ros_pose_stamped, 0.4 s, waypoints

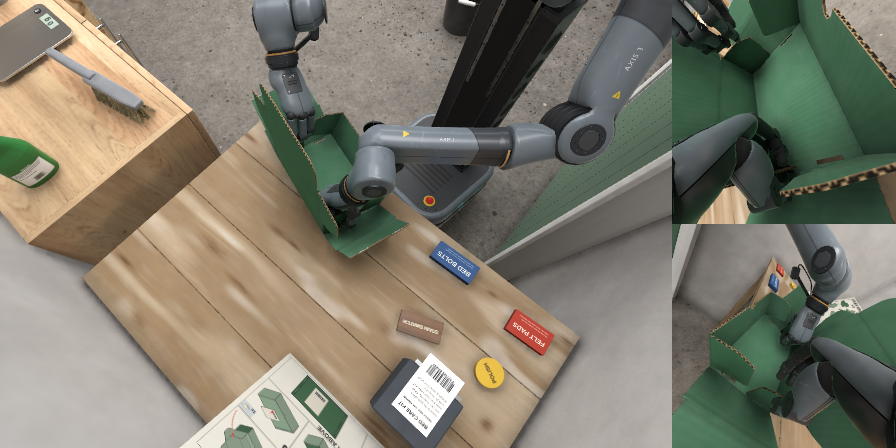R 559 -106 94, 25 -5 -97, 22 98 0, 25, tips 17 26 123, 25 67 125, 6 68 124, -15 69 121. L 610 104 3, 22 34 -91, -26 93 28, 0, tips 12 -29 109, 24 -42 101, 6 -45 64, -14 -44 56. Base. Camera 782 320 754, -20 -27 -94, -76 64 -2
right_pose: {position: {x: 0.5586, y: -0.1062, z: 0.0940}, orientation: {x: 0.108, y: 0.986, z: -0.012, w: 0.126}}
right_gripper: {position: 0.0247}
right_thumb: {thumb_x: 0.0166, thumb_y: 0.0263, thumb_z: 0.1233}
right_index: {index_x: 0.0253, index_y: 0.0671, index_z: 0.1245}
right_middle: {middle_x: 0.0056, middle_y: 0.0679, middle_z: 0.1241}
right_ring: {ring_x: -0.0145, ring_y: 0.0687, ring_z: 0.1207}
left_pose: {position: {x: 0.6096, y: 0.1037, z: 0.0034}, orientation: {x: -0.111, y: 0.972, z: 0.158, w: 0.134}}
left_gripper: {position: 0.0000}
left_thumb: {thumb_x: 0.0123, thumb_y: -0.0293, thumb_z: 0.1093}
left_index: {index_x: 0.0237, index_y: -0.0420, index_z: 0.1010}
left_middle: {middle_x: 0.0056, middle_y: -0.0448, middle_z: 0.0636}
left_ring: {ring_x: -0.0136, ring_y: -0.0435, ring_z: 0.0558}
base: {forward: 0.0000, left: 0.0000, turn_left: 0.000}

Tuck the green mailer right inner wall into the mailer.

right_pose: {position: {x: 0.5635, y: -0.1059, z: 0.0514}, orientation: {x: 0.109, y: 0.986, z: -0.010, w: 0.126}}
right_gripper: {position: 0.0261}
right_thumb: {thumb_x: 0.0165, thumb_y: 0.0251, thumb_z: 0.1236}
right_index: {index_x: 0.0250, index_y: 0.0677, index_z: 0.1247}
right_middle: {middle_x: 0.0056, middle_y: 0.0683, middle_z: 0.1242}
right_ring: {ring_x: -0.0150, ring_y: 0.0686, ring_z: 0.1208}
left_pose: {position: {x: 0.6060, y: 0.1115, z: -0.0147}, orientation: {x: -0.109, y: 0.973, z: 0.158, w: 0.127}}
left_gripper: {position: 0.0007}
left_thumb: {thumb_x: 0.0213, thumb_y: -0.0512, thumb_z: 0.0997}
left_index: {index_x: 0.0228, index_y: -0.0364, index_z: 0.1000}
left_middle: {middle_x: 0.0056, middle_y: -0.0437, middle_z: 0.0650}
left_ring: {ring_x: -0.0134, ring_y: -0.0420, ring_z: 0.0569}
base: {forward: 0.0000, left: 0.0000, turn_left: 0.001}
